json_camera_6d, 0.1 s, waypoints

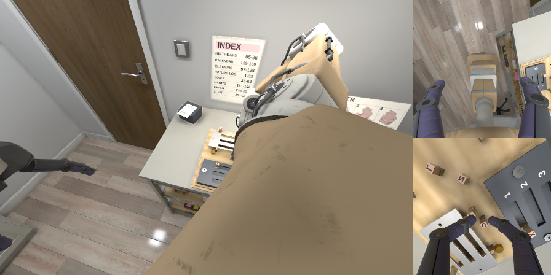R 158 85 738, 0 66 75, -77 48 -42, 20, tips 0 -19 146, 0 18 146. L -289 119 279, 0 64 77, 50 -66 56, 126, tips 0 75 146, 0 -74 147. Base. Head -60 50. Camera 699, 0 -64 -77
{"right": {"position": [0.158, 0.085, 0.738], "rotation": [0.641, 0.576, -0.508, -0.768, 0.483, -0.421], "gripper": 0.020, "thumb": [0.000, -0.019, 0.146], "index": [0.000, 0.018, 0.146]}, "left": {"position": [-0.289, 0.119, 0.279], "rotation": [-0.866, -0.383, 0.322, 0.501, -0.663, 0.557], "gripper": 0.126, "thumb": [0.000, 0.075, 0.146], "index": [0.000, -0.074, 0.147]}, "base": [0.000, 0.000, 0.000], "head": [-1.047, 0.871]}

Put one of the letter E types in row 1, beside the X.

{"right": {"position": [0.239, 0.061, 0.758], "rotation": [0.210, 0.744, -0.634, -0.978, 0.157, -0.140], "gripper": 0.020, "thumb": [0.000, -0.018, 0.146], "index": [0.000, 0.017, 0.146]}, "left": {"position": [-0.290, 0.119, 0.279], "rotation": [-0.866, -0.384, 0.321, 0.500, -0.664, 0.556], "gripper": 0.126, "thumb": [0.000, 0.075, 0.146], "index": [0.000, -0.074, 0.147]}, "base": [0.000, 0.000, -0.001], "head": [-1.045, 0.871]}
